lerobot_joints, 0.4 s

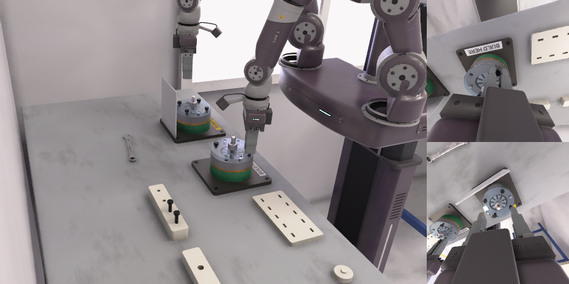R joints 33 17 19 111 0 33 -14, 348 -379 1053, 0 0 -100, -33 -94 0, 56. L joints -44 18 43 101 1 17 -161, 295 -35 950, 0 -1 -100, 40 92 -1, 12. Torso joints 801. Base. Camera 844 872 1527, -38 -79 -47, -91 41 6
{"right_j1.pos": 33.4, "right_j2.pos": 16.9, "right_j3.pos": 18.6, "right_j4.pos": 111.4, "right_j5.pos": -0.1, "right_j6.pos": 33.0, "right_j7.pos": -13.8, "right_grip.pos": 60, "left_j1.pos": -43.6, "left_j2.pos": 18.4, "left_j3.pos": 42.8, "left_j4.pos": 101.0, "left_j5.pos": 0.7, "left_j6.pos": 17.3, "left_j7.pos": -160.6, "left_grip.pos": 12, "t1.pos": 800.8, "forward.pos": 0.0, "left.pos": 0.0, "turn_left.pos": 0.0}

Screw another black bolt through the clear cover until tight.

{"right_j1.pos": 33.3, "right_j2.pos": 16.9, "right_j3.pos": 18.6, "right_j4.pos": 111.4, "right_j5.pos": -0.1, "right_j6.pos": 33.0, "right_j7.pos": -13.8, "right_grip.pos": 60, "left_j1.pos": -43.6, "left_j2.pos": 18.3, "left_j3.pos": 43.0, "left_j4.pos": 101.1, "left_j5.pos": 0.8, "left_j6.pos": 16.9, "left_j7.pos": -166.6, "left_grip.pos": 28, "t1.pos": 800.8, "forward.pos": 0.2, "left.pos": -0.2, "turn_left.pos": 0.0}
